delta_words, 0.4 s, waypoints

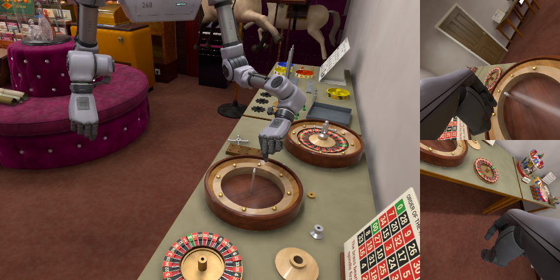R -391 456 791, -32 93 21, 42 33 -85, 10, tips 15 29 124, 22 64 126, 5 44 74, -11 40 66, -27 38 59. L 202 526 761, 1 94 -33, 74 21 64, 0, tips 21 -44 80, 20 -47 125, 5 -43 74, -11 -40 67, -27 -38 59. Base. Camera 686, 1 51 86, 100 -2 0

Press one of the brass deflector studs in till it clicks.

R right 0 L near 1t500501500i500500501m500500500r500500500l500500500 B538462500
